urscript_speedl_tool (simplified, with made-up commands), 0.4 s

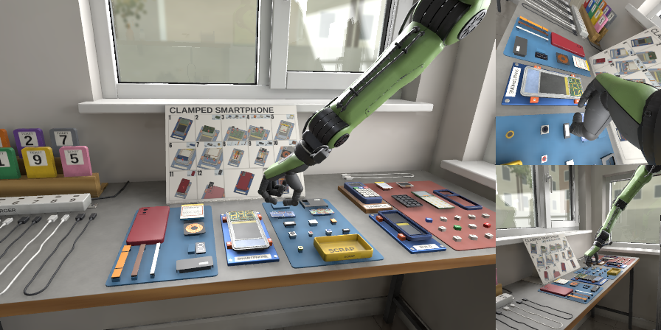R 83 316 628, 5 100 2, -92 4 39, 6, tips 17 30 106, 18 59 107, 6 43 74, -10 40 65. Base. Camera 375, 1 32 95, 100 -2 0

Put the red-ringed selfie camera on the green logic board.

speedl(in_tool([0.006, -0.087, -0.009, -0.05, 0.01, -0.66]), a=5)
rq_move(241)
set_thumb([0.000, 0.007, -0.001])
set_index([0.002, 0.001, 0.000])
set_middle([0.000, -0.001, 0.001])
set_ring([0.000, 0.000, 0.001])
set_base([0.000, 0.000, 0.000])
